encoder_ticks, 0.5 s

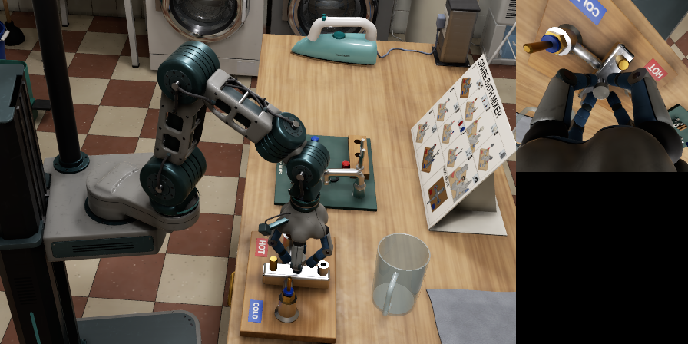R joints 36 -6 2 123 0 54 -101, 452 -250 92, 0 0 -100, 32 95 0, 29, tips 0 -24 158, 26 0 158, 0 25 158, -25 0 157. Torso joints 578. Base. Camera 187 -1316 1221, 12 77 -63, 99 -13 3
2462,1978,2072,3453,2050,2667,894,29,0,-24,158,26,0,158,0,25,158,-25,0,157,578,0,0,2048

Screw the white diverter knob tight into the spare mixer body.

2493,1930,2073,3449,2050,2670,700,10,0,-18,157,20,0,157,0,19,157,-21,0,157,578,0,0,2048
